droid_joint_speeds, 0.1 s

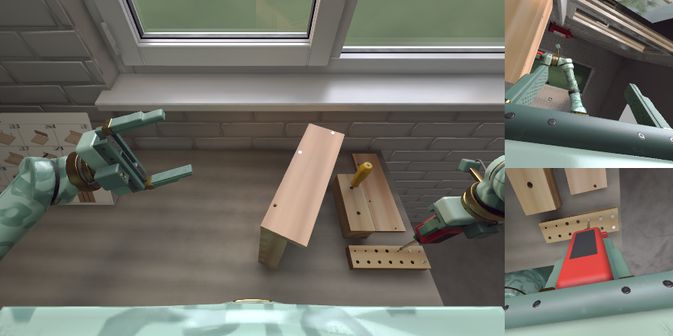R joints 92 88 -120 124 92 -76 -120, 291 -409 200, 0 0 -100, 4 -100 0, 42. L joints -1 48 -12 124 148 -49 32, 360 133 405, 25 -96 12, 14 16 98, 110. Torso joints 436. Base. Head 0 55. Camera 108 0 703, 57 0 -82, 0 -100 0

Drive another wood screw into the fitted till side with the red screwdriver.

[0.10, 0.10, 0.14, 0.14, 0.21, -0.29, 0.08, 0.71, -0.01, 0.00, 0.01, 0.00, 0.01, -0.01, -0.01, 0.00, 0.000, 0.000, 0.000, 0.00, 0.00, 0.00]
